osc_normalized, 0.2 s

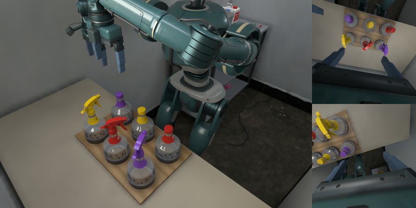R 324 -281 306, 1 -1 -100, -9 -100 1, 110. L 415 -37 418, 0 0 -100, 0 100 0, 110. Base. Camera 730 486 748, -53 -54 -65, -70 71 -1

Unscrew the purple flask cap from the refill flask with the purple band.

[0.000, 0.000, 0.000, 0.000, 0.000, 0.000, -1.00, 0.000, 0.000, 0.000, 0.000, 0.000, 0.000, -1.00, 0.000, 0.000, 0.000]
